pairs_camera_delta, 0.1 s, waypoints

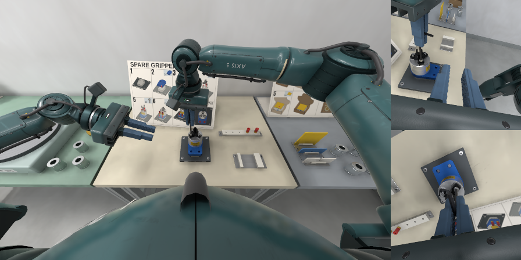R -17 -30 456, 0 67 74, -98 -14 13, 4. L -131 8 372, 92 28 28, -2 74 -67, 20. Base. Head 0 48. Camera 1345, 0 -67 -74

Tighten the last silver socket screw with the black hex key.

R: position x=-2 y=-1 z=+1 rotation rx=+0.0 ry=+19.7 rz=+22.0 grip=-4 | L: position x=+0 y=+0 z=+1 | base forward=+0 left=+0 turn_left=+0.0 | head pan=+0.9 tilt=-0.2
